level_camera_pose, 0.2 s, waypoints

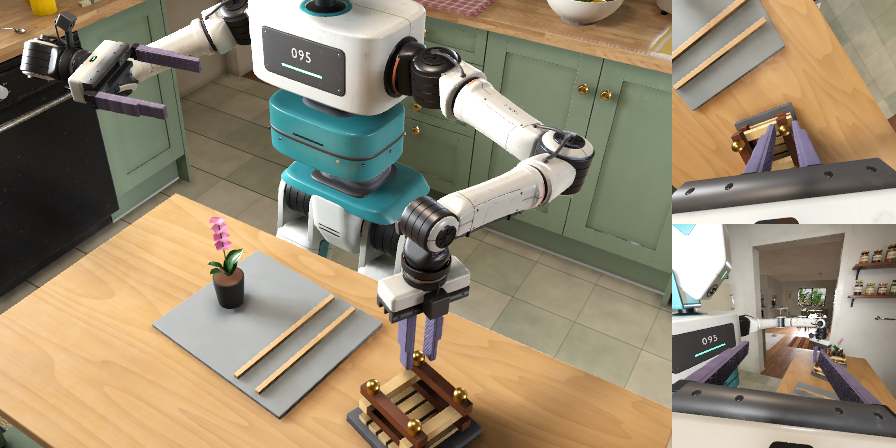R -274 570 1111, 96 7 -27, -28 13 -95, 128. L 121 858 767, 0 100 0, 90 0 43, 31. Base. Camera 952, 0 61 79, 100 1 0
R432643528596507473472513405128 L530715442500600500590500543031 B500500500

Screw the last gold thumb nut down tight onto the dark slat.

R432642528 L530715442500600500559500581031
